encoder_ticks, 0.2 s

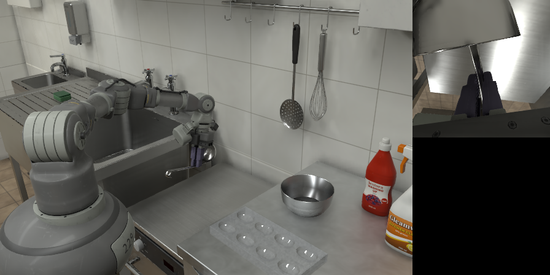R joints -94 94 -72 62 -102 -86 -36, 266 517 883, -13 -22 -97, 93 -36 -4, 11. Torso joints 242. Camera 475 -784 1586, -12 90 -42, 99 10 -5
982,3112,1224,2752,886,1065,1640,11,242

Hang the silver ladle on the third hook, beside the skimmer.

1031,3101,1188,2683,752,940,1476,0,242
